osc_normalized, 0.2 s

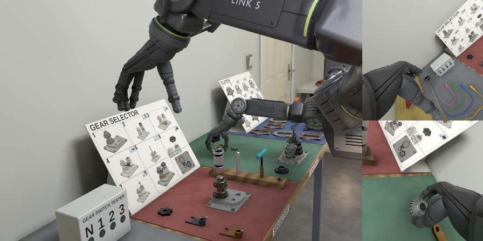R 612 -322 36, 0 0 -100, 86 51 0, 45, tips 13 10 104, 20 67 105, 5 68 105, -9 34 50, -18 33 45. L 348 450 396, 0 0 -100, -100 0 0, 81, tips 13 10 103, 18 -89 104, 3 -90 105, -11 -90 102, -24 -88 86. Base. Camera -10 921 514, 52 -82 -24, -85 -53 -6

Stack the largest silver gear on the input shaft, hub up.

[-0.273, -0.083, 0.123, -0.002, -0.004, 0.023, 0.24, 0.000, 0.000, 0.000, 0.000, 0.000, 0.000, 0.000, 0.000, 0.000, 0.000, 0.000, 0.000, -0.002, 0.000, -0.009, -0.003, -0.001, 0.001, 0.000, 0.000, 0.000, -1.00, 0.000, 0.000, 0.000, 0.000, 0.000, 0.000, 0.000, 0.000, 0.000, 0.000, 0.000, 0.000, 0.000, 0.000, 0.000, 0.000, 0.000, 0.000]
